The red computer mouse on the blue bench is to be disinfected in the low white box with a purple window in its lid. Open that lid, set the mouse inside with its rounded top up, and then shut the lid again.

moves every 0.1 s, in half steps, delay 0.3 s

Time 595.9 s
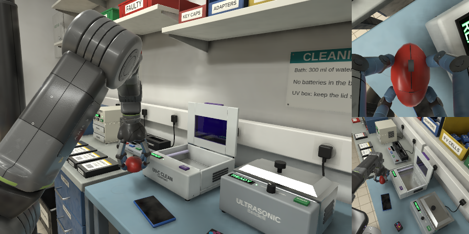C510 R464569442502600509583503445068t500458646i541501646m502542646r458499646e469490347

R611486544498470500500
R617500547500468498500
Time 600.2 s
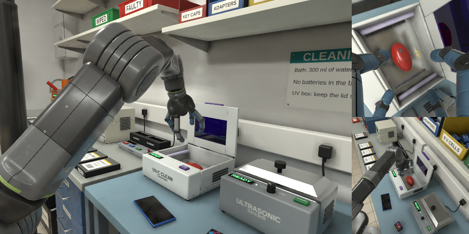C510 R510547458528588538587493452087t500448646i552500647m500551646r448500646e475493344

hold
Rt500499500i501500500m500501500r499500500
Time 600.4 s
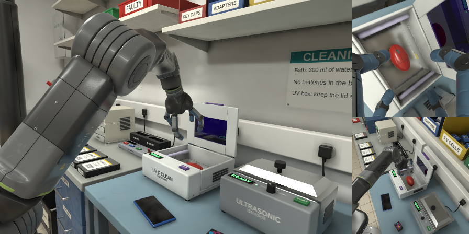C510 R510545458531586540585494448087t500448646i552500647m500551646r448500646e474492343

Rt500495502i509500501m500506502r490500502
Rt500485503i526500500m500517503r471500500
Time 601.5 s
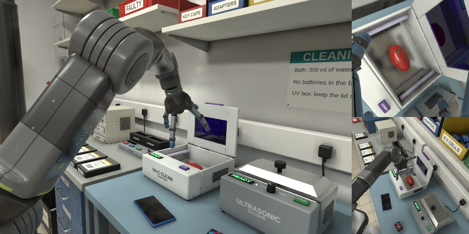C510 R510545458531586540585494448150t500414647i611500632m500585646r389500632e474492343

R527458524511514493500t500512500m500488500
R539438536518520490500t500509500m500489500
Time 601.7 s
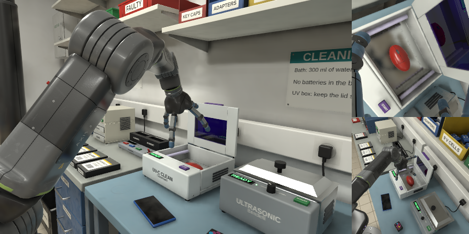C510 R510545458531586540585494448150t500415647i614500629m500584647r386500629e474492343

R550422543522526487500t500506500m500489500
R558414548526530485500t500505500m500488500
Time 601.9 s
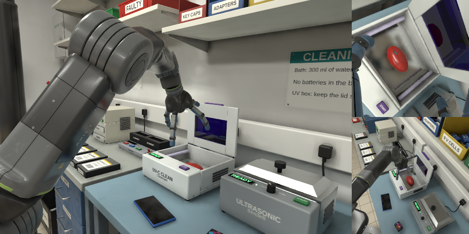C510 R512542460533585542583494445135t500425647i614500629m500576647r386500629e473492344

R559418553526530485500t500505500m500489500
R563428555522526485500t500506500m500495500
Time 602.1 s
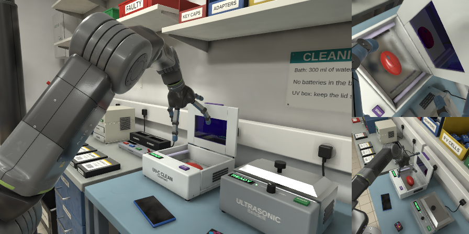C510 R516535463539581544579495439125t500429647i614500629m500570647r386500629e472492346

R563444555518520488500t500507500m500496500
R565464556513514492500t500501500
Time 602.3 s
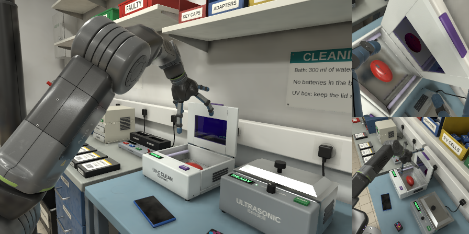C510 R522527468547575546573497431114t500432647i614500629m500563647r386500629e472493351

R562486551t500501500i498500502m500490500r501500501
R556506546i501500500m500498500r499500500
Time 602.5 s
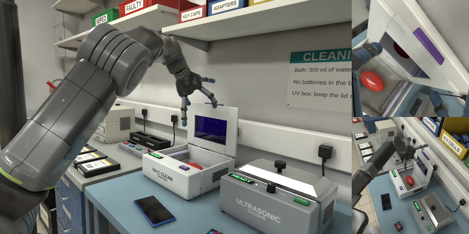C510 R527522473552571547568499427109t500436647i614500629m500561647r386500629e472495356

R543520536t500504500
R529530526t500505500
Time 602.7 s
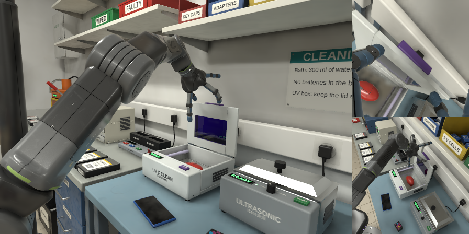C510 R533520478555569548566500425106t500436647i614500629m500558647r386500629e473500363

R514532514t500505500i499500501m500495500r502500501
Rt500500499i500500499m500501500r501500500
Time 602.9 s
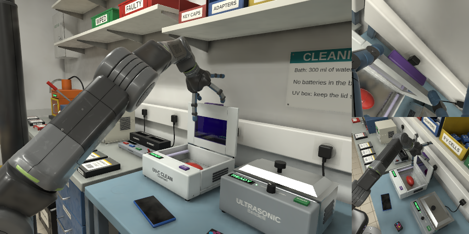C510 R537521481555569548565500424103t500437647i615500629m500556647r385500629e475504368

Rt500501500i501500499
R500502500
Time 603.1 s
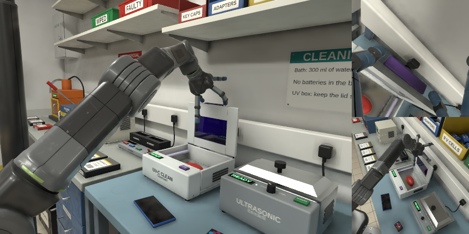C510 R539524483555568548565500424100t500441647i614500630m500557647r385500629e475506370

Rt500504500m500494500
Rt500508500m500489500r499500500
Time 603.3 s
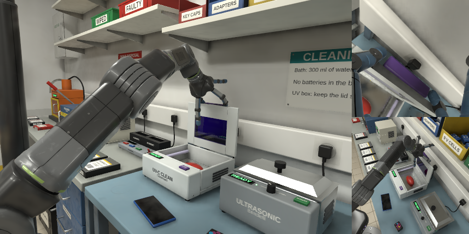C510 R539525483555568548566500424099t500441647i612500631m500556647r386500629e476506369

Rt500511500
Rt500510500m500495500
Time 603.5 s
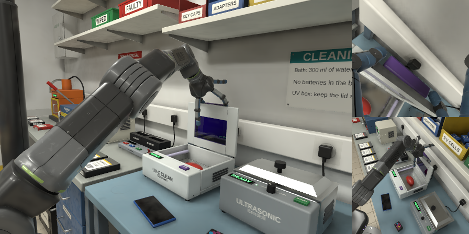C510 R539525483555568548566500424098t500442647i613500631m500556647r386500629e476506369

Rt500501499
Rt500508498i499500500m500485497r503500503
